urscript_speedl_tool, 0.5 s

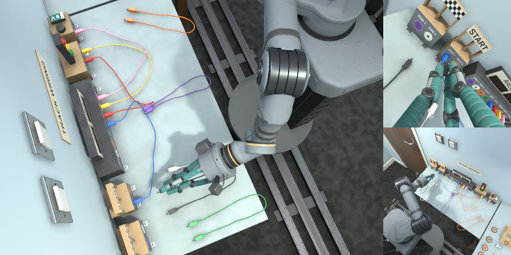R -66 972 88, -81 48 -34, -44 -88 -19, 14. Base. Camera 1078, 0 96 26, 100 0 0

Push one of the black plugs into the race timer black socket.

speedl(in_tool([-0.177, 0.124, -0.050, 0.00, 0.00, 0.00]), a=5)
rq_move(255)
set_base([0.000, 0.000, 0.000])
